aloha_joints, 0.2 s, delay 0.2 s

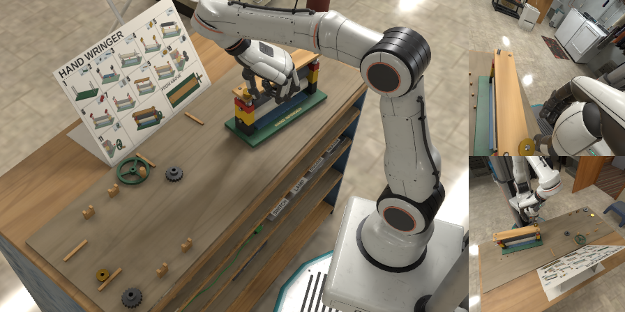R joints 16 14 92 -69 130 98, 451 -211 194, 1 0 -100, -94 -34 -1, 34, tips 23 40 176, 33 95 178, 9 96 178, -14 57 94, -30 55 85. Torso joints 410. Camera 212 754 1172, 20 -59 -78, -94 -33 1
[0.276, 0.246, 1.613, -1.197, 2.276, 1.705, 0.25, 0.023, 0.040, 0.176, 0.033, 0.095, 0.178, 0.009, 0.096, 0.178, -0.014, 0.057, 0.094, -0.030, 0.055, 0.085, 0.410]

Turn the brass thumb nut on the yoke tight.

[0.264, 0.228, 1.641, -1.192, 2.275, 1.712, 0.49, 0.023, 0.008, 0.178, 0.033, 0.095, 0.178, 0.009, 0.096, 0.178, -0.014, 0.057, 0.094, -0.030, 0.056, 0.085, 0.410]
